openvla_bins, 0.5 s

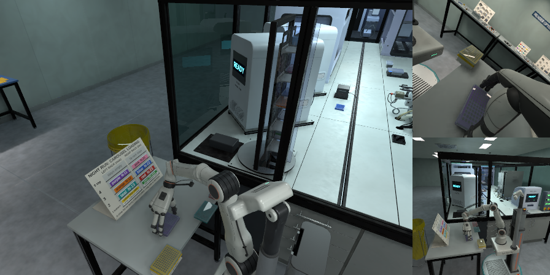R -209 447 1302, 0 86 52, -44 46 -77, 127, tips 22 -7 177, 34 140 178, 9 141 178, -14 59 84, -31 57 76. Base. Camera 1094, -1 -85 -53

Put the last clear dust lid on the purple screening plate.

182 143 102 128 136 133 209 128 128 128 128 128 128 128 128 128 128 128 128 128 128 128 128 128 128
